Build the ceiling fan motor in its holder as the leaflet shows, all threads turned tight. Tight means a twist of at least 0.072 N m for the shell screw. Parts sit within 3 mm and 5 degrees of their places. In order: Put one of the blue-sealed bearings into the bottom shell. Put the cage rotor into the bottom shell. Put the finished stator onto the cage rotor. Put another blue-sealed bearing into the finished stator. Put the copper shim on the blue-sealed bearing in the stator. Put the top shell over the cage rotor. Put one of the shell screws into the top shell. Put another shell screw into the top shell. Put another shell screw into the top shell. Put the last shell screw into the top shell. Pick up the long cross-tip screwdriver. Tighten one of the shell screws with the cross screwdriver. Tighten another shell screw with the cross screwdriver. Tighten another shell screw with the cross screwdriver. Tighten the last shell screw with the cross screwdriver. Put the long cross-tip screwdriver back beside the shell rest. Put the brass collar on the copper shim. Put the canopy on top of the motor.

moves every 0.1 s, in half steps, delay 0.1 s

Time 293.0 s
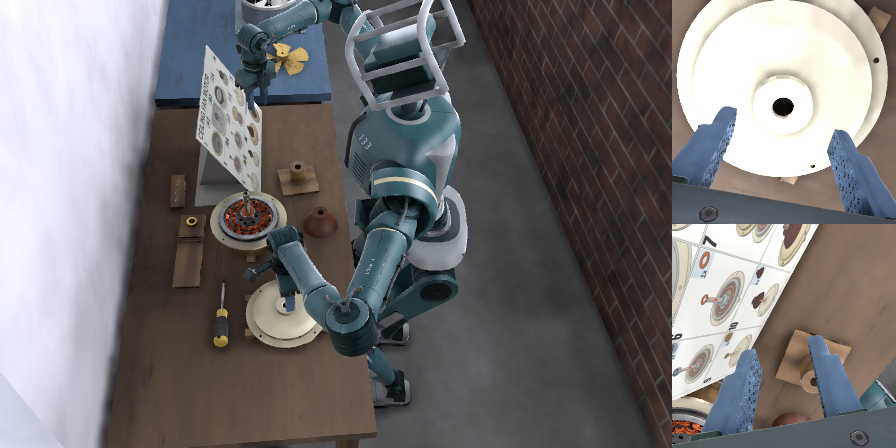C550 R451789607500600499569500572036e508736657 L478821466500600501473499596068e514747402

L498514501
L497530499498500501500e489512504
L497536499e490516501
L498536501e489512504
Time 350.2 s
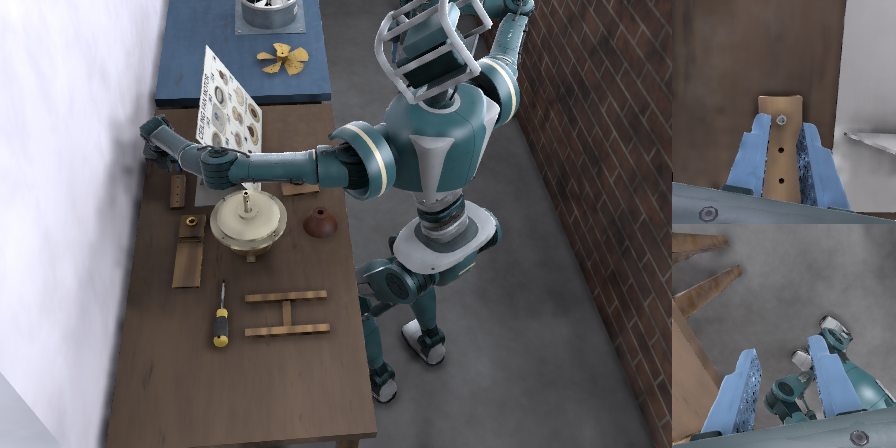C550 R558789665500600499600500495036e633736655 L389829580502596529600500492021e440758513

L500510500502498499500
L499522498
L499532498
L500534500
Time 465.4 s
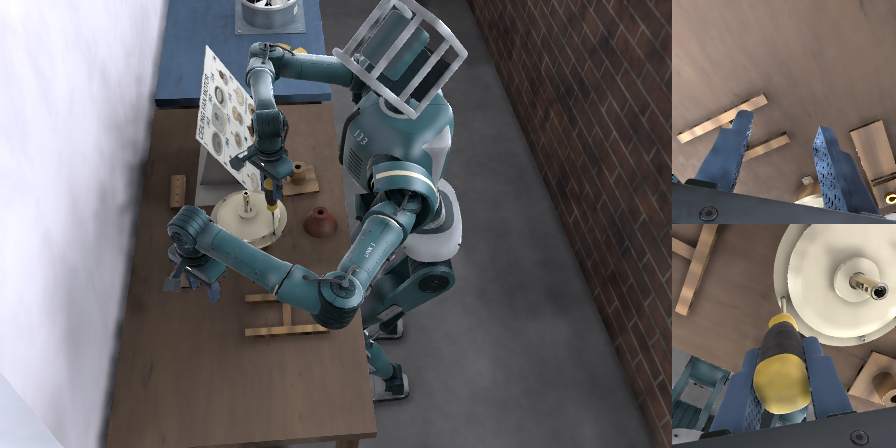C550 R468781515499600500435499576028e461738589 L438775437500600501417500556046e507738411

R502504497498614499500e504480501
R501504496498614499500
R500504497498614499500
R500504497498614499500
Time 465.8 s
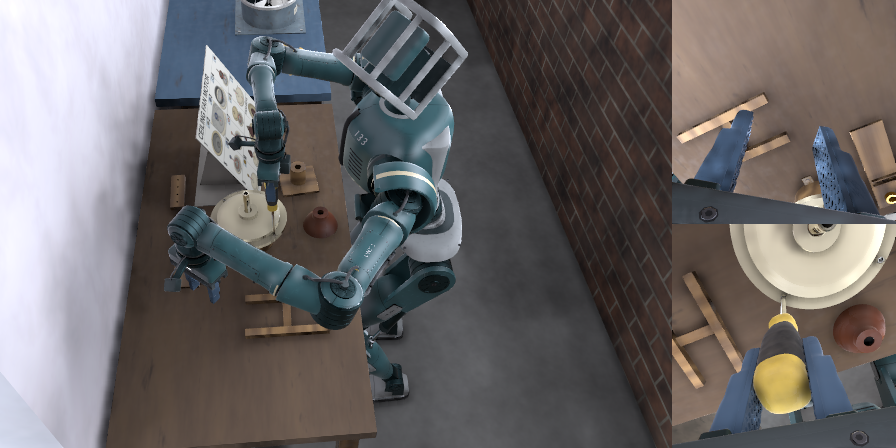C550 R468781515499600501506499600028e462734588 L438776437500600501417500556046e507739411

R500504497498614499500
R500504497498614499500
R500504497498614499500
R497504498498614499500
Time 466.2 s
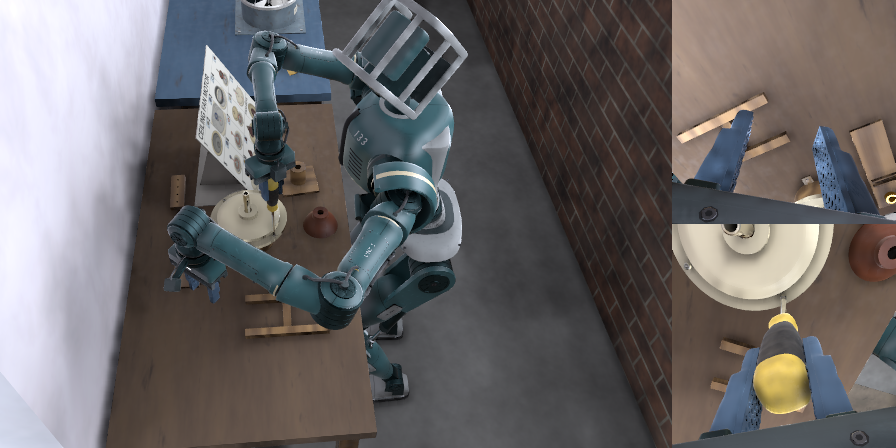C550 R468781514499600501586501551028e463730588 L438775437500600501417500556046e507739411

R497504498498614499500e508474503
R498504499498614499500
R498504499497614500500
R497504500498612499500
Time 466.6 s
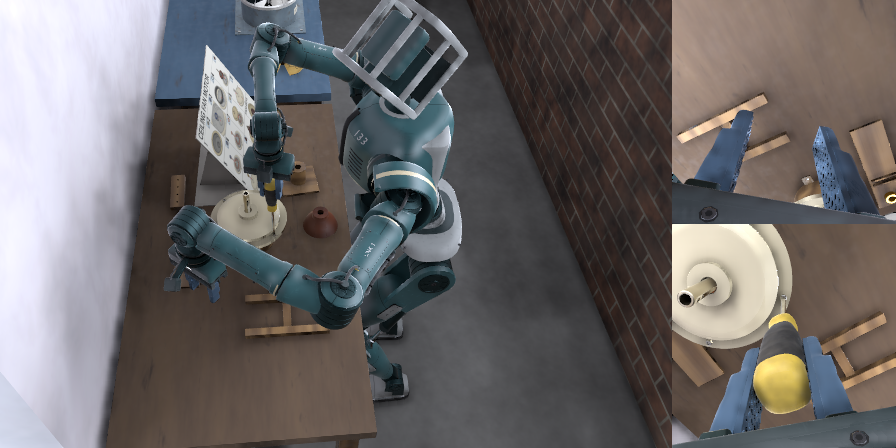C550 R467781514499600501595501468028e464724588 L438775437500600501417500556046e507738411

R497504500498612499500
R499504502498614499500
R499504502497614500500
R499504502498614499500
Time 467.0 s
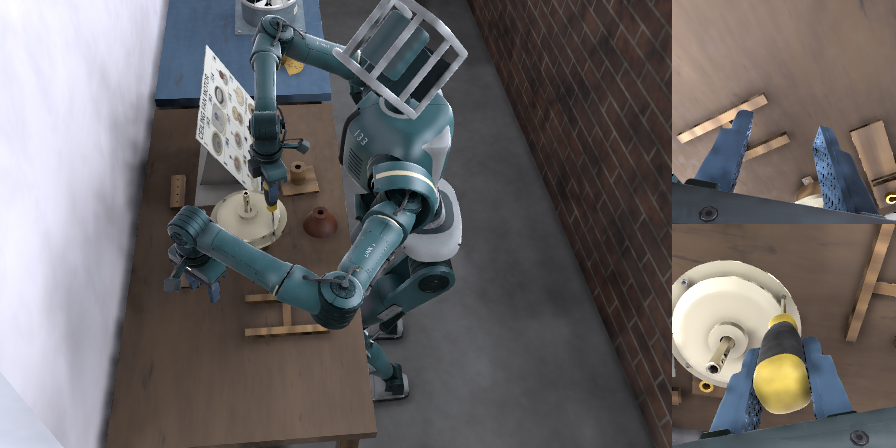C550 R467781514500600501547501412028e466719589 L438776437500600501417500556046e507738411

R499506502498614499500e518466498
R502504501498606499500
R502498501498560499500
R499490502498504499500
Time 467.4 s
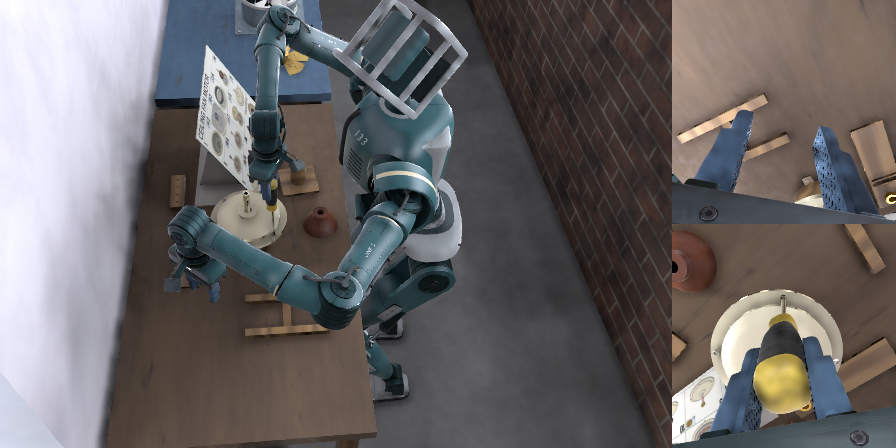C550 R467781515500600500465500406028e470712589 L438776437500600501417500556046e507739411

R498490499498448499500
R500494497500408500500
R500500497500392503500
R500500497499390502500
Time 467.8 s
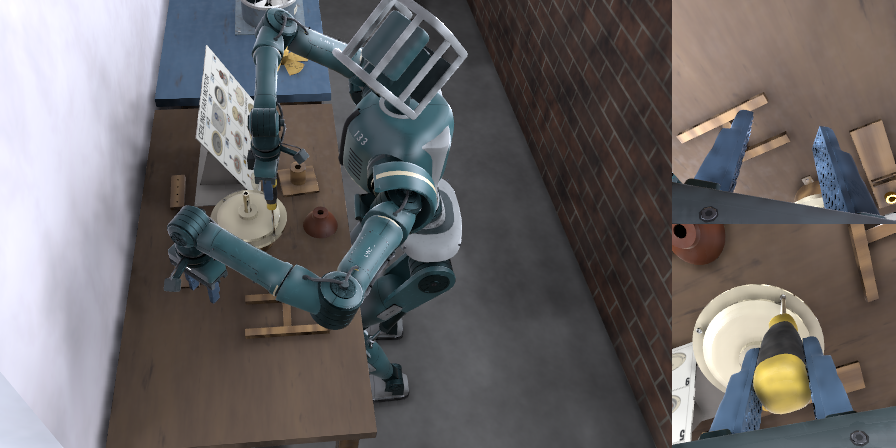C550 R467780515500600500496500400028e469715589 L438775437500600501417500556046e507739411

R501500498499388502500
R501500498500388503500
R502500497500388503500
R502500497500388500500
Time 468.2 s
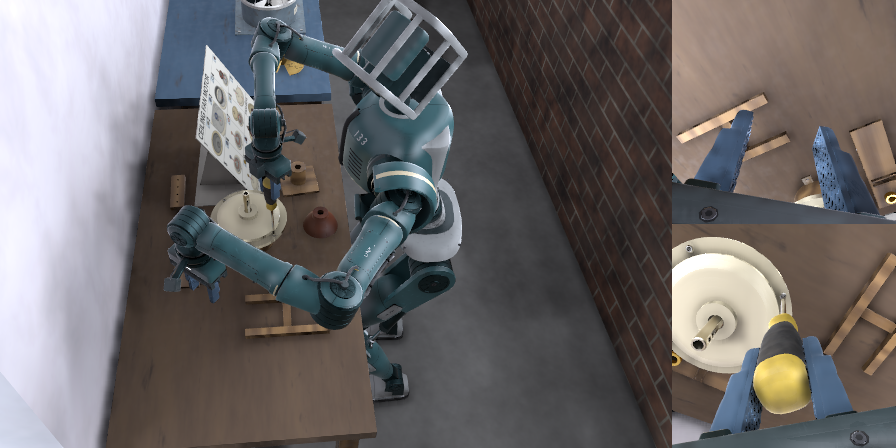C550 R467780514500600499572500431028e465721590 L438775437500600501417500556046e507738411

R503500500500388500500
R504500501500388503500
R503500502500388503500
R502500501500388500500e496516499
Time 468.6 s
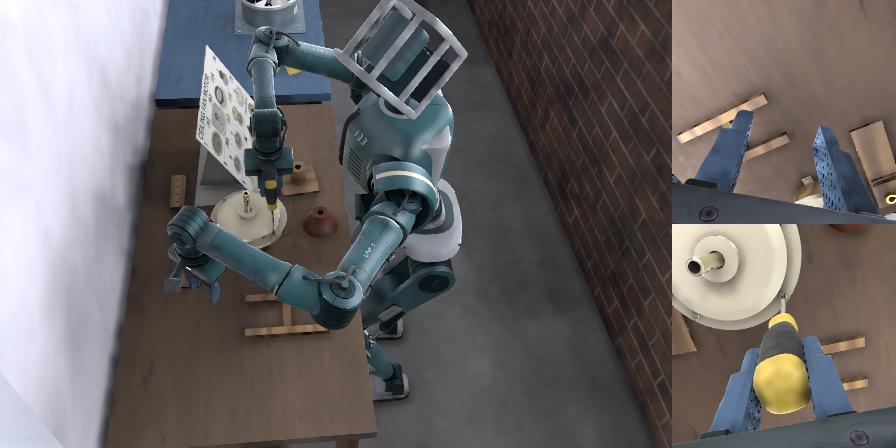C550 R468780514500600500598501520028e463727589 L438776437500600501417500556046e507739411

R502498501500390500500
R502498501499390502500
R502500501500388503500
R500500503500388503500
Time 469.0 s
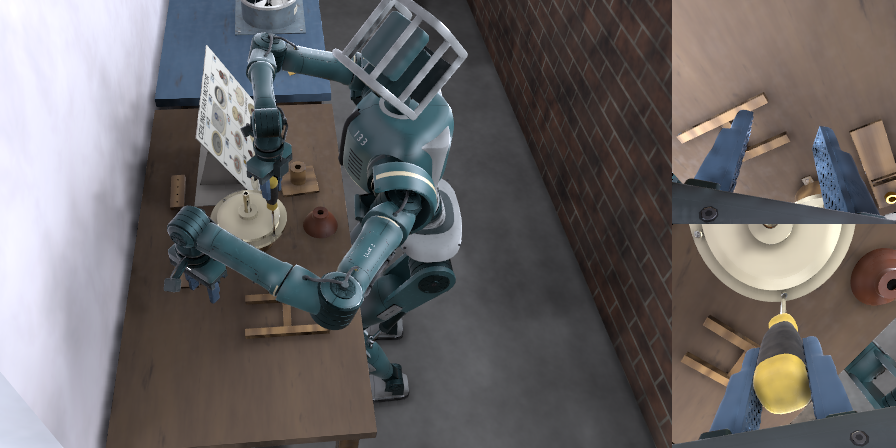C550 R468780514500600499549501587028e462731589 L438776437500600501417500556046e507739411

R500500503502388501500
R499500504502388501500
R499500502500388500500
R499500502499388502500
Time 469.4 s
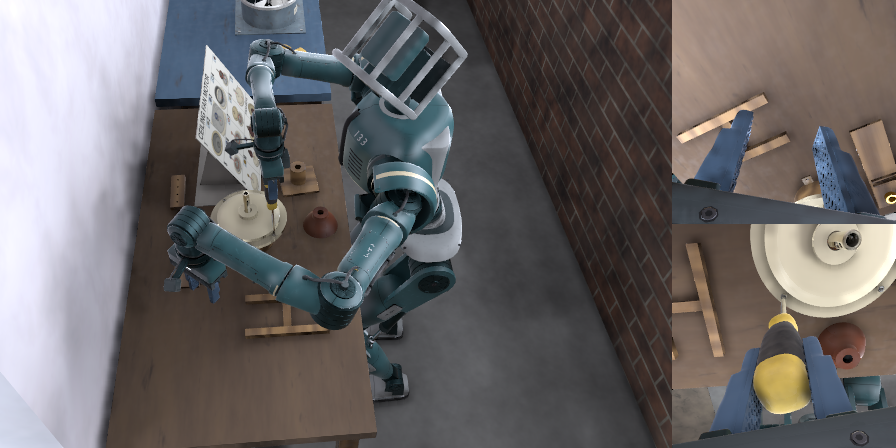C550 R468780515500600500466500594028e461736589 L438776437500600501417500556046e507739411

R499500502500388503500
R499500502502396501500
R498500499500436500500
R497500500500478500500
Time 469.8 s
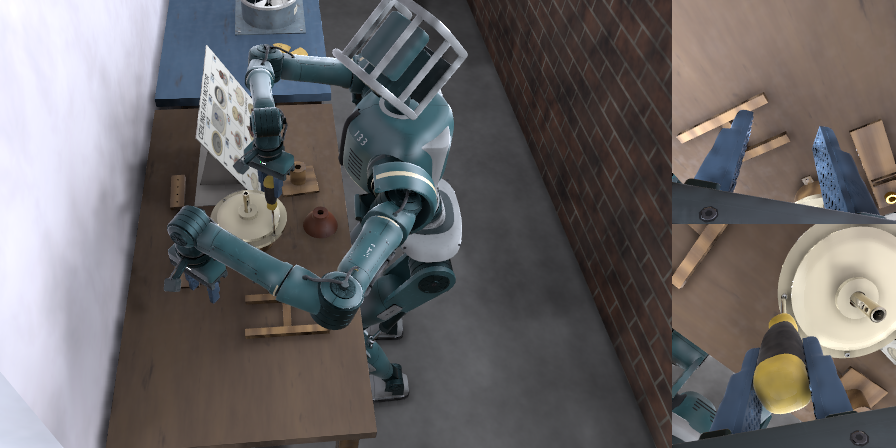C550 R468780515500600500410500543028e460739589 L438776437500600501417500556046e507739411

hold
hold
R502506501
R502514501500508500500
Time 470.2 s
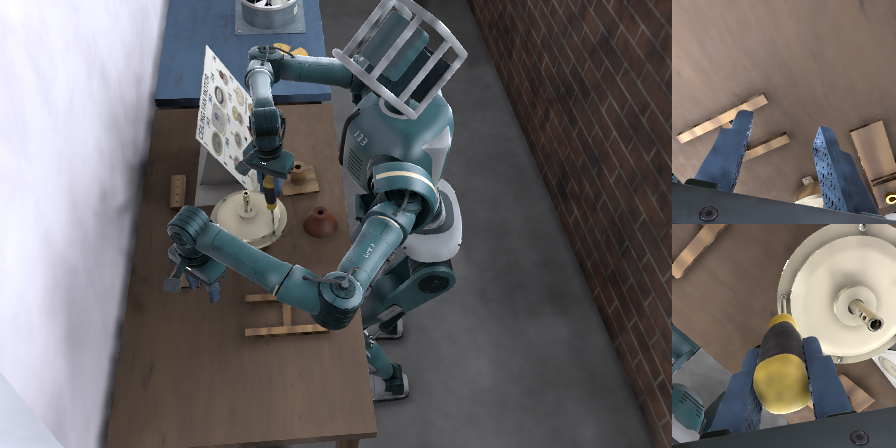C550 R467780515500600500408500539028e460740589 L438776437500600501417500556046e507739411

R502510501500548500500
R503504500500590500500
R503504500500610497500e502482504
R501504498500614497500
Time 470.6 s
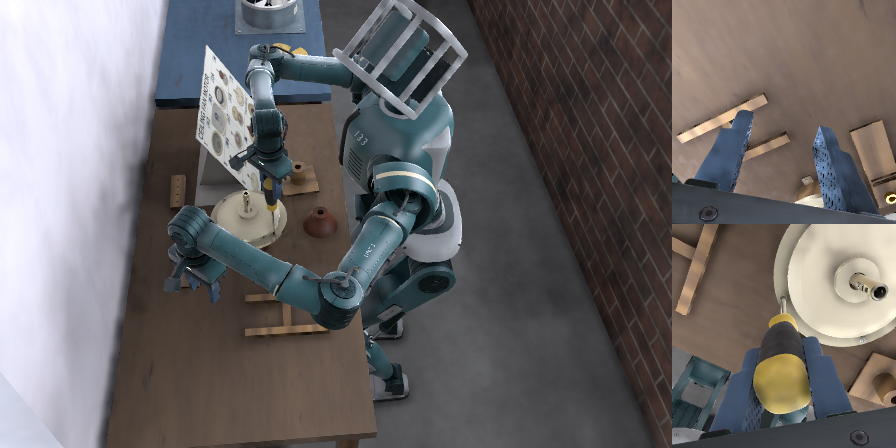C550 R468781515500600500435500576028e460739589 L438775437500600501417500556046e507739411

R501504498500614497500
R502504497501614498500
R502504497501614498500
R500504497500614497500
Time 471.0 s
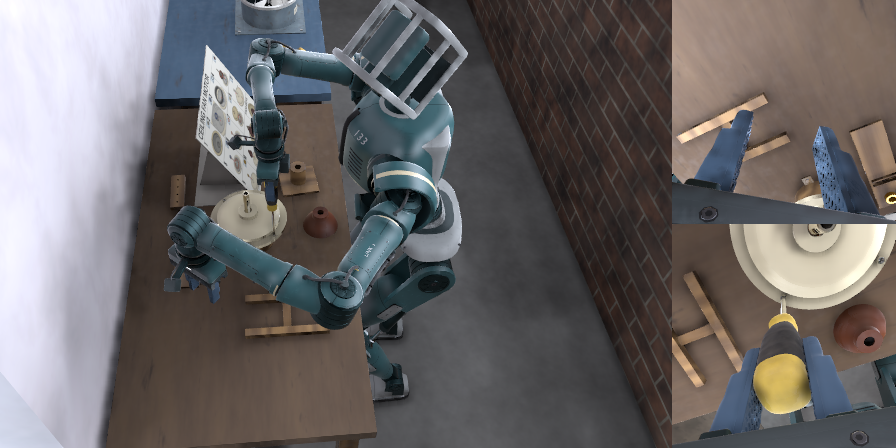C550 R468781515500600500516500599028e461735589 L438776437500600501417500556046e507738411

R500504497500614497500
R500504497500614497500
R500504497500612497500
R498504499500612497500
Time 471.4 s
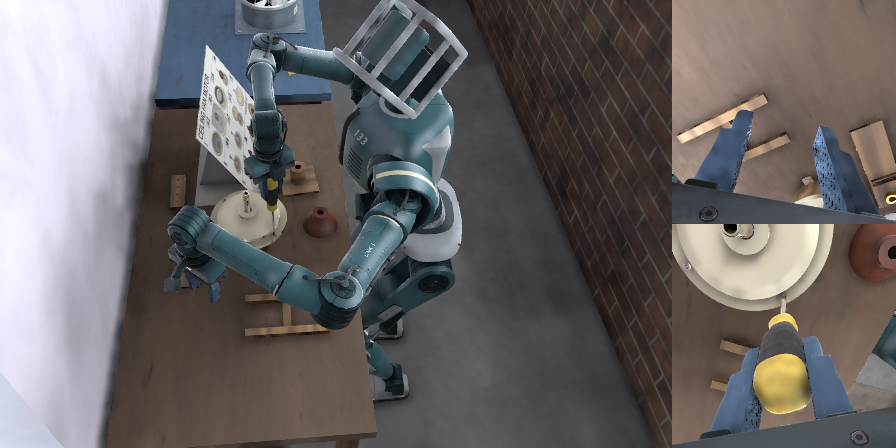C550 R468781514500600500580500560028e462732589 L438776437500600501417500556046e507738411

R498504499500614497500e508476503
R498504499500614497500
R497504500500614497500
R497506500500614497500
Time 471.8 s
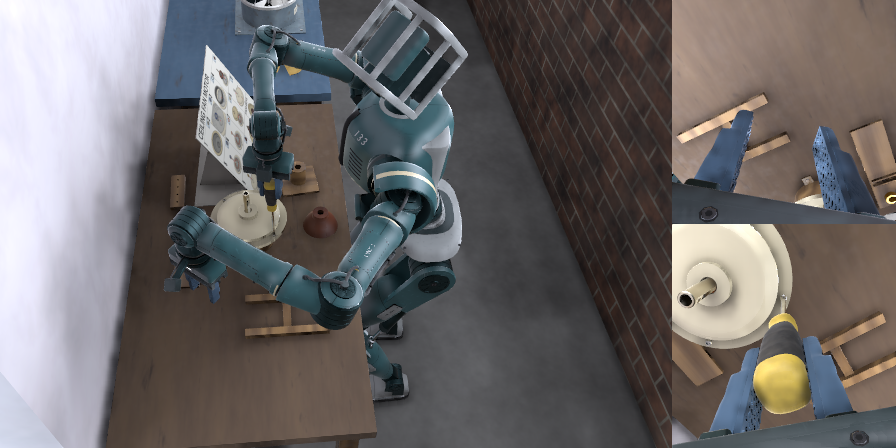C550 R467781514500600500595500468028e463727589 L438776437500600501417500556046e507739411

R499506502501614498500
R499506502500614500500
R499506502500614500500
R499506502500614497500
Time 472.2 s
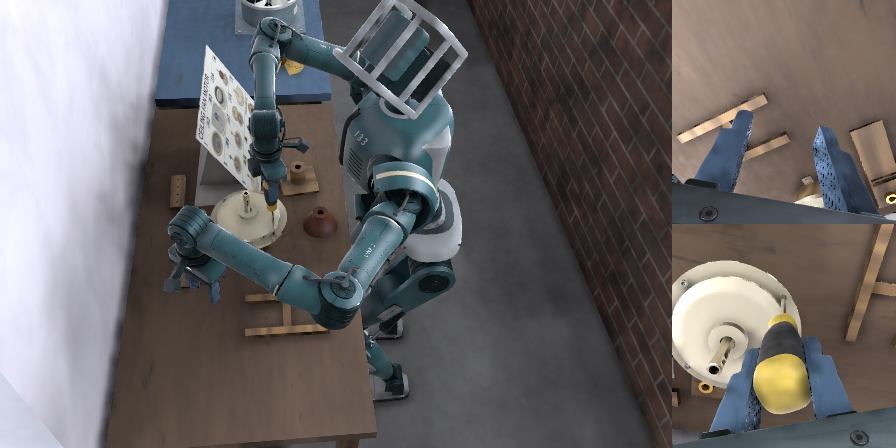C550 R467781515500600499537499407028e465722590 L438775437500600501417500556046e507739411

R499506502501614498500
R500504503501604498500
R502498501500560500500
R500492500502506501500
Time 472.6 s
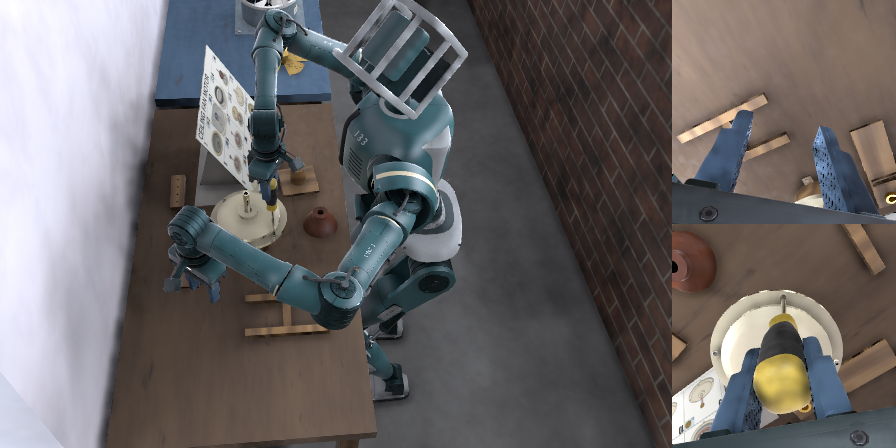C550 R467781515500600499461499408028e468716590 L438776437500600501417500556046e507739411

R500490497502448501500
R500494497500406500500
R500498497500392500500e489522502
R500500497499390502500
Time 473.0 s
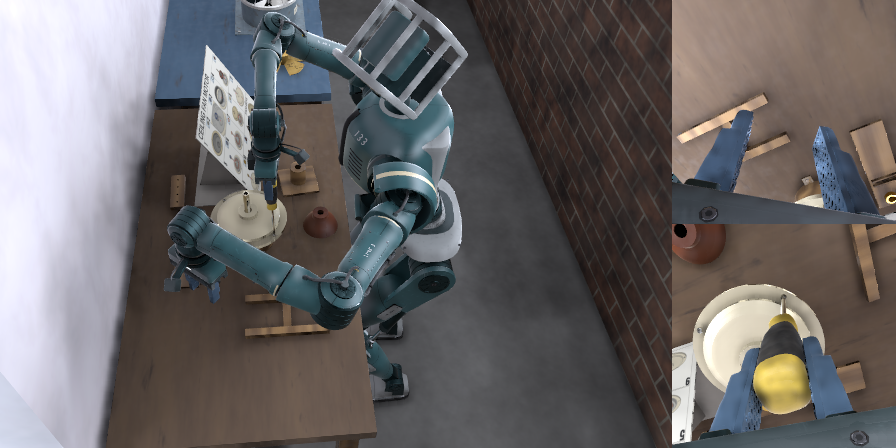C550 R467780515500600500506500400028e467718590 L438775437500600501417500556046e507739411

R502500497499388502500
R504500498500388503500
R503500500500388503500
R503500500500388500500
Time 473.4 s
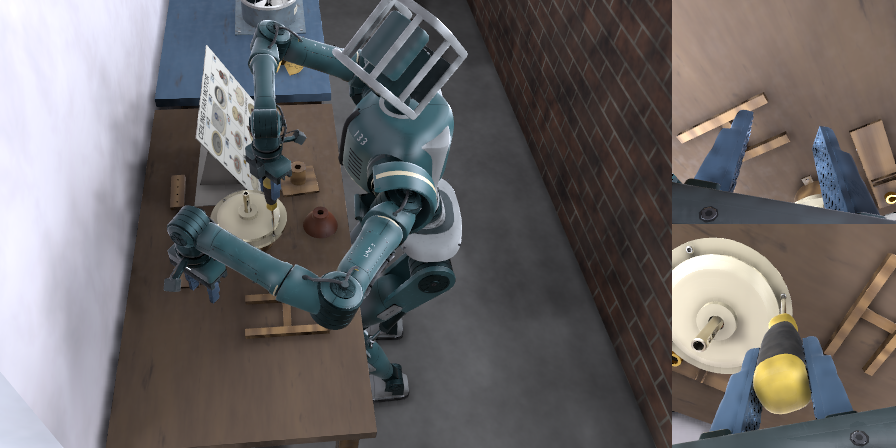C550 R467780514499600500579500439028e465723589 L438776437500600501417500556046e507738411

R503500500500388500500
R501500498502388501500
R503500500502388501500
R502500501499388502500
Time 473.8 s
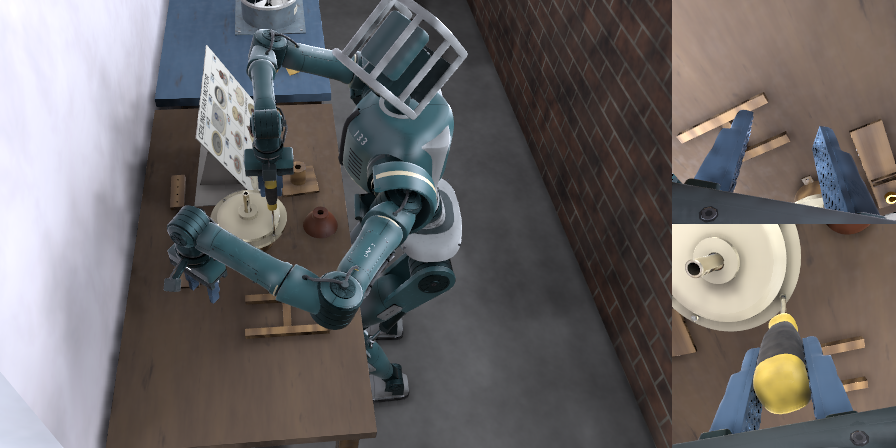C550 R468780514500600500598500520028e463729589 L438776437500600501417500556046e507739411

R503500502499388502500
R502498501502388501500
R502500501502388501500
R500500503500390500500
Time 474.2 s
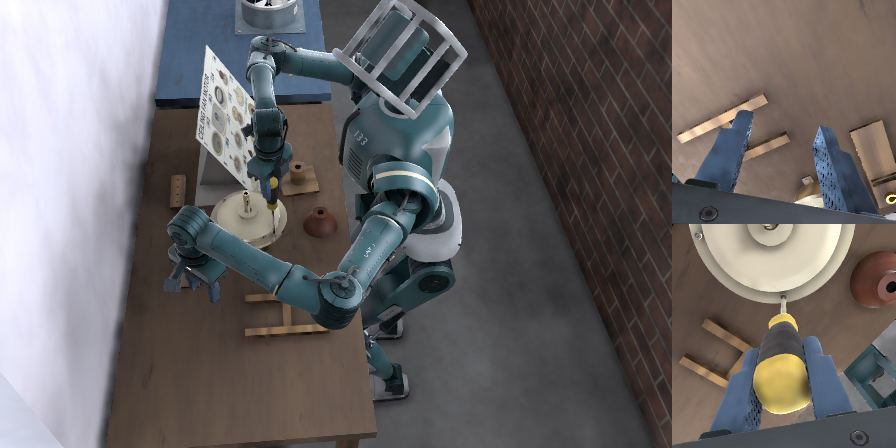C550 R468780514500600500558500582028e462733589 L438776437500600501417500556046e507739411

R500500503500390500500
R500500503502388501500
R499500502500388503500e499506502
R498500503499388502500
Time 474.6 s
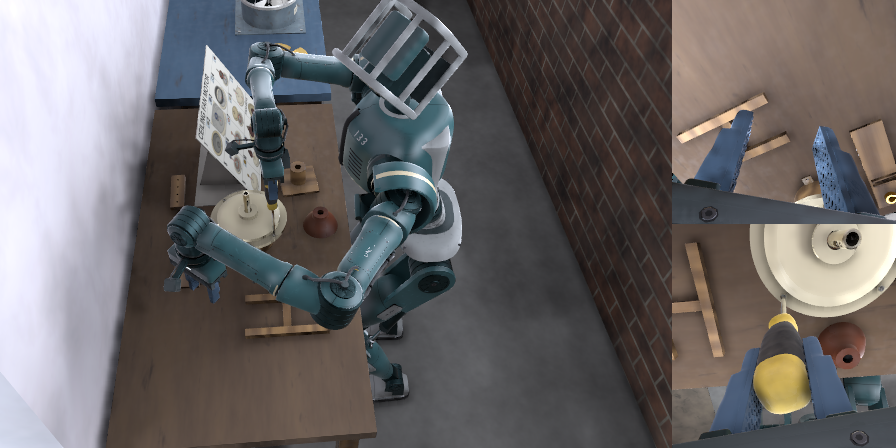C550 R468780515500600500466500594028e461737589 L438776437500600501417500556046e507739411

R498500503500388500500
R499500502502396501500
R498498499500436503500
R500500500500478500500
